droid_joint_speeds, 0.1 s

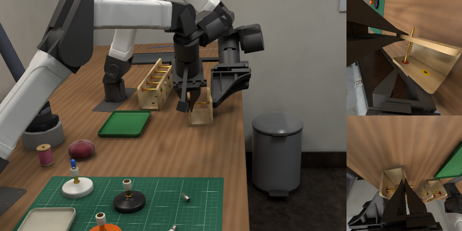R joints 53 49 51 62 66 -50, 341 140 52, -15 47 -87, -95 -30 0, 5. L joints -4 20 112 37 40 17, 394 186 54, 18 -75 -64, -19 61 -77, 24. Camera 620 -794 451, -30 87 -39, 95 30 -7

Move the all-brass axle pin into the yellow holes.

[0.00, 0.00, 0.00, 0.00, 0.00, 0.00, 0.99, 0.00, 0.00, 0.00, 0.00, 0.00, 0.00, 0.76]
